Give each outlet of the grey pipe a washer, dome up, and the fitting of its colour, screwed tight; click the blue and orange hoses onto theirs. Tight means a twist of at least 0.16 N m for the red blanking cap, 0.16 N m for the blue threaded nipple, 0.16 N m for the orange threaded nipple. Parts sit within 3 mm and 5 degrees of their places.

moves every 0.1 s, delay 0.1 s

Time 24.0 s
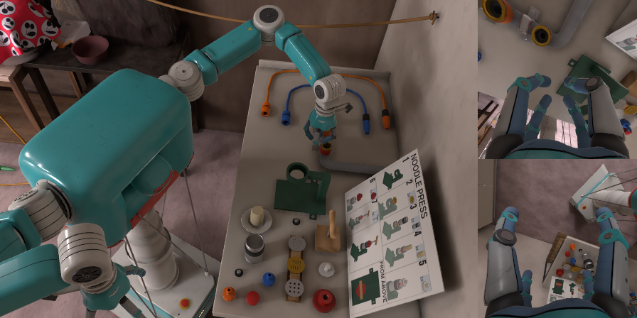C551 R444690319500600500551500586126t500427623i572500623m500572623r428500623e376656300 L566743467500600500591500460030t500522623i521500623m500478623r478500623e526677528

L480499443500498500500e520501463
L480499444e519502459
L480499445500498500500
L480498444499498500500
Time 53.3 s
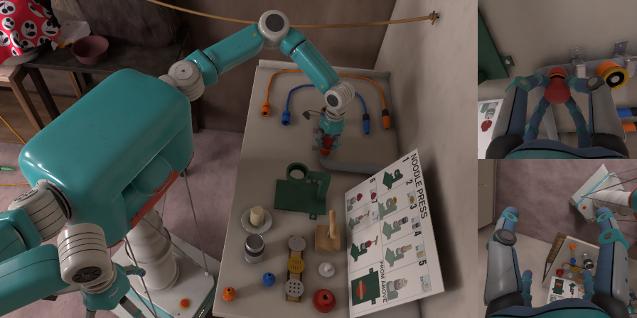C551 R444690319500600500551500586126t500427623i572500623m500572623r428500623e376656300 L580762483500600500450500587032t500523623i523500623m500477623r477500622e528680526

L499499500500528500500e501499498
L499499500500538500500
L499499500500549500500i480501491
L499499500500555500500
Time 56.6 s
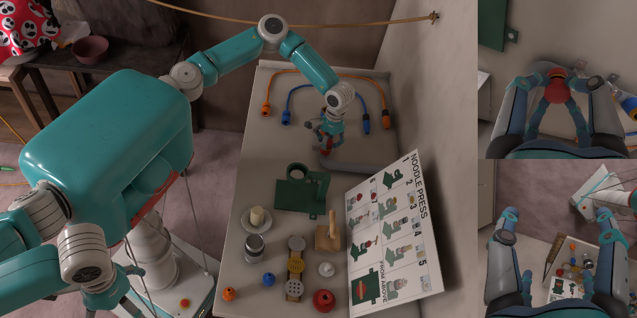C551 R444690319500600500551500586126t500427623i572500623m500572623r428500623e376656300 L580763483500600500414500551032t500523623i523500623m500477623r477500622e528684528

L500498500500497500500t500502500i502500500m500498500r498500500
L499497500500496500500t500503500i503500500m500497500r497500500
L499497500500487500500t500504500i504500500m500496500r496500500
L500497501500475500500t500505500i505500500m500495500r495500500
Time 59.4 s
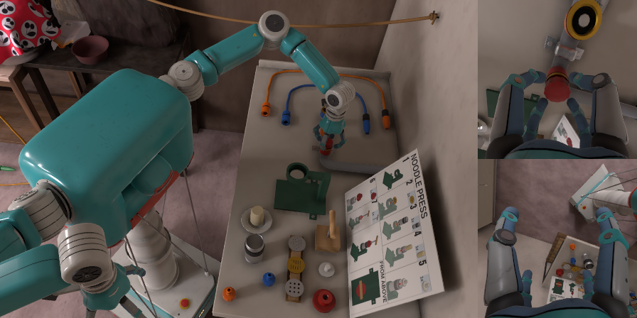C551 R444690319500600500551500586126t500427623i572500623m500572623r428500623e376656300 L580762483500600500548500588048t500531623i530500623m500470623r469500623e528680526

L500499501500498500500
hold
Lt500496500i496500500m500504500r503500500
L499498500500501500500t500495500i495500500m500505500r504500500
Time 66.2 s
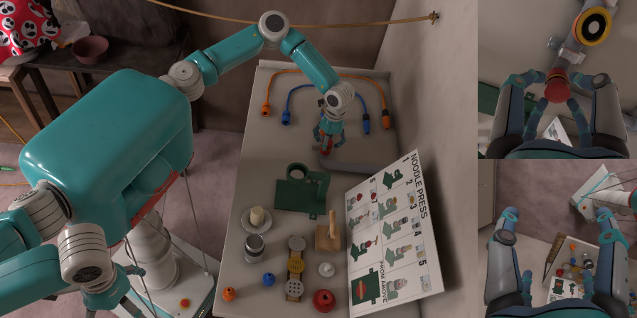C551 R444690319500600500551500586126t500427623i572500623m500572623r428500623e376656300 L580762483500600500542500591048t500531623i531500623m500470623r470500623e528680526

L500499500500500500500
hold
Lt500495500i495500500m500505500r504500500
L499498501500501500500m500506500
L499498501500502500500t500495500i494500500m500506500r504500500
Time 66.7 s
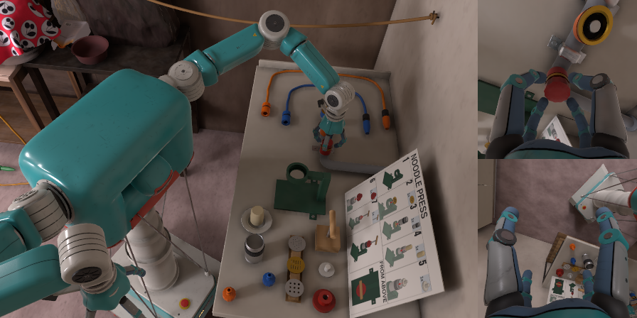C551 R444690319500600500551500586126t500427623i572500623m500572623r428500623e376656300 L580762483500600500542500591043t500528623i529500623m500472624r471500623e528680526

L500499500500502500500t500495500i494500500m500506500r505500500
L500499500500503500500t500495500i494500500m500506500
L500499500500505500500t500499500i499500500m500501500r505500501
L500499501500507500500t500498499i498500499m500503499r501500500
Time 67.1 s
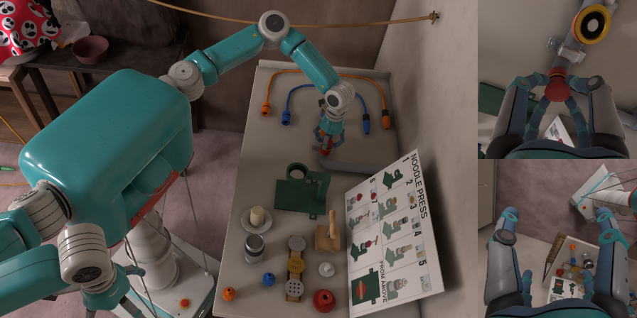C551 R444690319500600500551500586126t500427623i572500623m500572623r428500623e376656300 L580762483500600500546500589035t500524624i524500624m500476624r475500623e528680526

L499499501500515500500t500492497i489500496m500511496r508500497
L499499501500525499500t500487495i481500492m500519492r515500493
L500499500500539499500
L500499500500549500500i484500493m500518492r515500493
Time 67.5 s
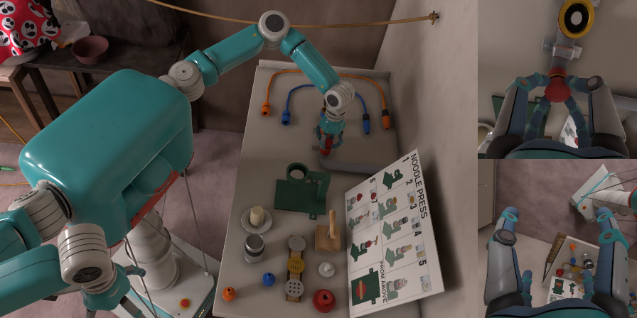C551 R444690319500600500551500586126t500427623i572500623m500572623r428500623e376656300 L580762483500600500570500572033t500523623i523500623m500477624r477500623e528680526

L500499500500553500500
L500499500500555499500
L500498500500555499500i483500492m500519491r515500493
L500499500500555499500i484500493m500518492r514500494
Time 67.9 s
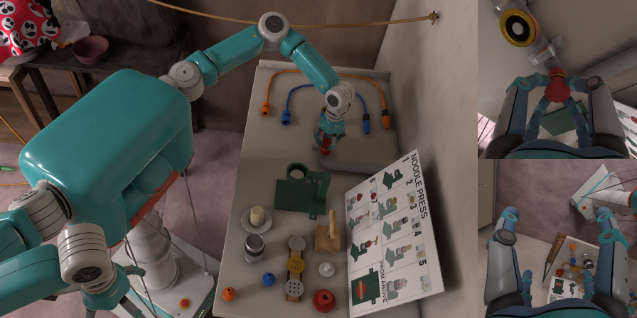C551 R444690319500600500551500586126t500427623i572500623m500572623r428500623e376656300 L580762483500600500600500500032t500523623i523500623m500477624r477500623e528682527

L500499500500555499500m500517492e500500500
L500498500500555499500t500488495i483500493m500518492r515500494
L500498500500555500500t500489495i484500493m500517492
L499498500500554500500
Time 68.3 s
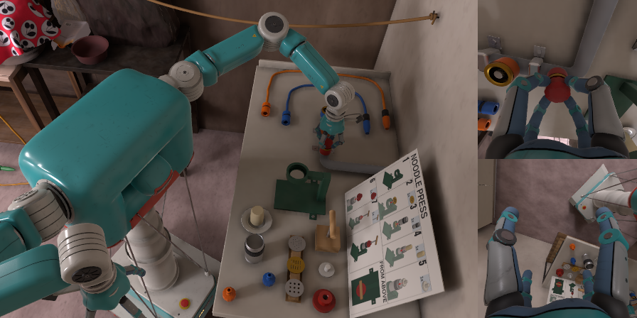C551 R444690319500600500551500586126t500427623i572500623m500572623r428500623e376656300 L580762483500600500568500427032t500523623i523500623m500477624r477500623e528682527

L499499500500555499500
L499498500500555499500e500500500
L499498500500555500500
L499498500500555500500
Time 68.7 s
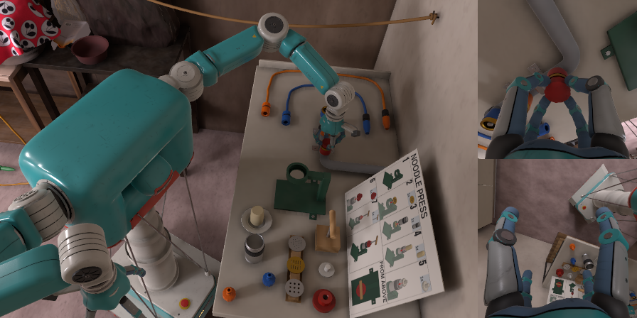C551 R444691319500600500551500586126t500427623i572500623m500572623r428500623e376656300 L580762483500600500493500400032t500523623i523500623m500477623r477500623e528683527

L499498500500555499500
L499498500500555499500
L499498500500555500500e500500500
L499498500500555500500
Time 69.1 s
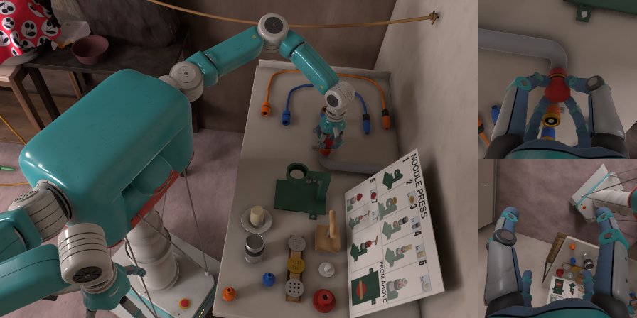C551 R444690319500600500551500586126t500427623i572500623m500572623r428500623e376656300 L580762483500600500423500437032t500523623i523500623m500477623r477500623e528684528

L499498500500554499500
L499498501500555499500
L499498501500555500500e500498499
L500498500500552500500
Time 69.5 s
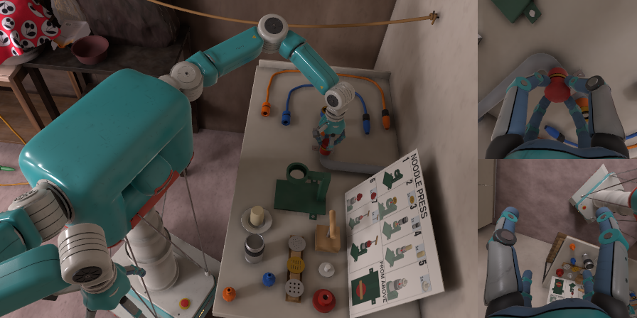C551 R444690319500600500551500586126t500427623i572500623m500572623r428500623e376656300 L580763483500600500401500513032t500523623i523500623m500477623r477500623e528685528

L500498500500533499500t500488495i483500493m500518492r516500493
Lt500489495i484500493r515500493
hold
L499498501500500500500
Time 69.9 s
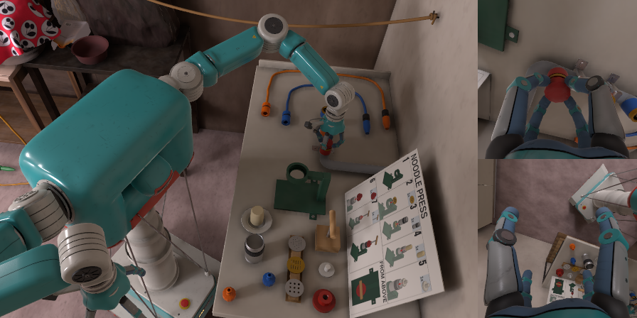C551 R444690319500600500551500586126t500427623i572500623m500572623r428500623e376656300 L580763483500600500413500550032t500523623i523500623m500477623r477500623e528684528

Lt500491497i488500495m500513495r511500496
L500498500500499500500t500497499i496500499m500505499r504500499
L500498500500498500500t500501500i501500500m500499500r499500500
L499498500500498500500t500502500i502500500m500498500r498500500
L499499501500496500500t500503500i503500500m500497500r497500500
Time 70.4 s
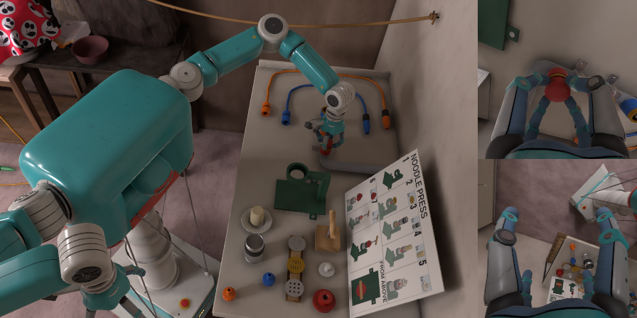C551 R444690319500600500551500586126t500427623i572500623m500572623r428500623e376656300 L580762483500600500413500549035t500525623i524500624m500476624r475500623e528684528

L499499501500487500500t500504500i504500500m500496500r496500500
L499499500500475500500t500505500i506500500m500494500r495500500
L500499500500462500500m500495499
L500499500500452501500m500497499
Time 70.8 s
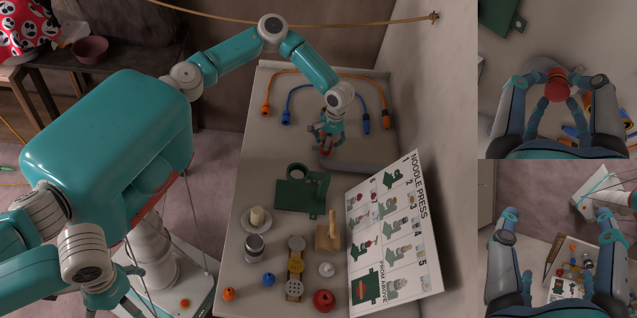C551 R444690319500600500551500586126t500427623i572500623m500572623r428500623e376656300 L580762483500600500403500523045t500530623i529500624m500471624r471500623e528684528

L499499501500447501500
L499499501500446500500
L500498501500445500500i500500499
L500498500499446500500e500496499
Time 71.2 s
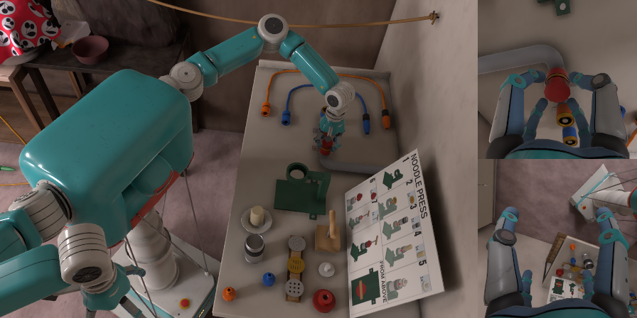C551 R444690319500600500551500586126t500427623i572500623m500572623r428500623e376656300 L580763483500600500415500447048t500531623i531500624m500469623r470500623e528684528

L499499500499446500500
L499498500500445500500
L499499500500446501500
L500499500500446501500
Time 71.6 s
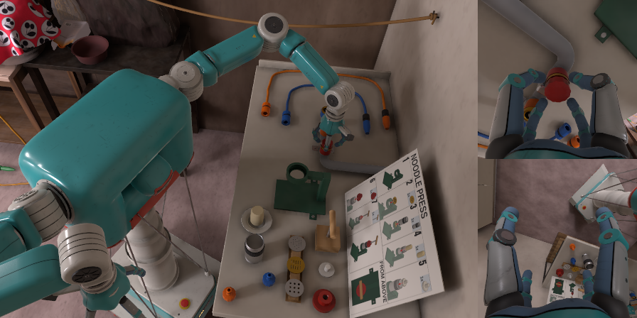C551 R444690319500600500551500586126t500427623i572500623m500572623r428500623e376656300 L580762483500600500480500402048t500531623i531500623m500469623r469500623e528683527

L499499500500446500500
L499498500500446500500e500497499
L499498501499445500500
L500499500499446500500
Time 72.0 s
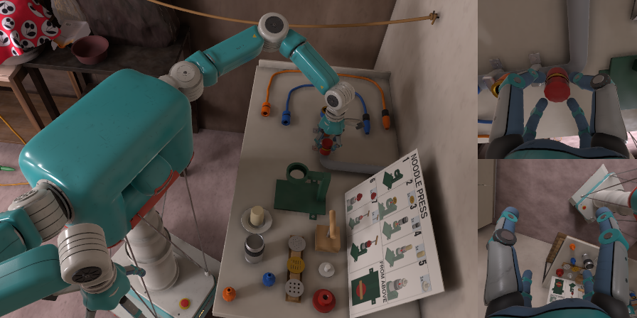C551 R444690319500600500551500586126t500427623i572500623m500572623r428500623e376656300 L580762483500600500558500418048t500531623i531500623m500469623r469500623e528683527

L500499501500446501500
L499499500500445501500e501496497
L499499500500446500500
L500498500500446500500
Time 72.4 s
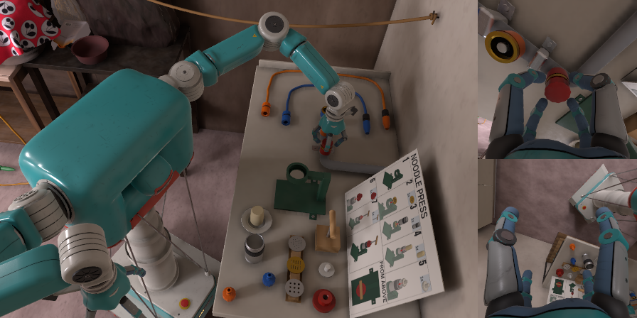C551 R444691319500600500551500586126t500427623i572500623m500572623r428500623e376656300 L580763483500600500599500486048t500531623i531500623m500469623r469500623e528682527

L500498501500446501500
L499499500500446501500
L499499500500445500500
L500498500500449500500
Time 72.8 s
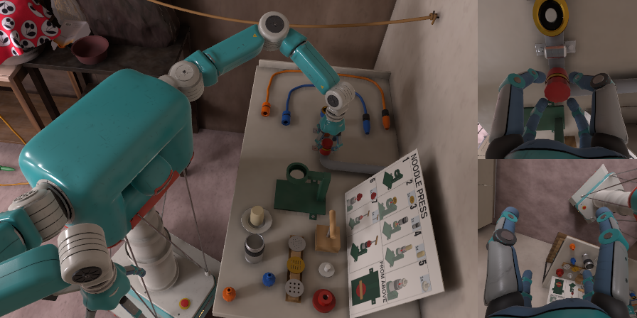C551 R444690319500600500551500586126t500427623i572500623m500572623r428500623e376656300 L580763483500600500579500561048t500531623i531500623m500469623r469500623e528681526

L500498501500468500500e500495498
L499499501500489500500
hold
hold
